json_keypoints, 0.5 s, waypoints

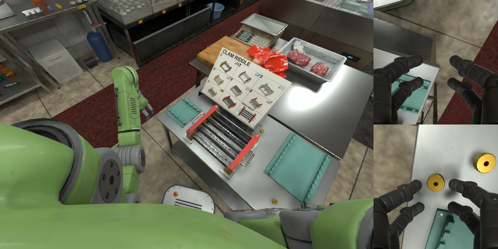R 182 -562 18, 0 0 -100, 29 96 0, 36, tips 19 -26 146, 18 26 147, -18 25 146, -18 -25 147. L 455 337 173, 3 -1 -100, 24 97 0, 35, tips 18 26 147, 18 -25 146, -18 -26 147, -18 26 147. Base. Head 13 60. Camera 97 14 787, 49 11 -87, 23 -97 0
{"right": {"points": [182.3, -562.8, 138.5, 174.3, -589.0, 18.4, 190.4, -535.7, 18.6], "thumb": [18.6, -26.0, 146.5], "index": [18.4, 25.7, 146.6], "middle": [-18.4, 25.5, 146.3], "ring": [-18.4, -25.5, 146.6]}, "left": {"points": [452.2, 337.7, 292.9, 461.9, 363.9, 173.0, 448.6, 310.1, 172.9], "thumb": [18.5, 26.0, 146.6], "index": [18.4, -25.4, 146.4], "middle": [-18.4, -25.9, 146.6], "ring": [-18.4, 25.9, 146.6]}, "base": [0.0, 0.0, 0.000], "head": [0.228, 1.045]}

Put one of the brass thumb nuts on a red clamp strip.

{"right": {"points": [183.0, -562.0, 127.8, 176.2, -584.8, 7.8, 190.1, -538.8, 7.9], "thumb": [18.6, -21.0, 146.5], "index": [18.4, 19.7, 146.6], "middle": [-18.4, 20.5, 146.3], "ring": [-18.4, -19.5, 146.6]}, "left": {"points": [452.2, 337.7, 292.9, 461.9, 363.6, 173.0, 448.6, 310.1, 173.0], "thumb": [18.5, 25.2, 146.6], "index": [18.4, -25.6, 146.3], "middle": [-18.4, -26.0, 146.5], "ring": [-18.4, 25.5, 146.5]}, "base": [0.0, 0.1, 0.000], "head": [0.226, 1.042]}
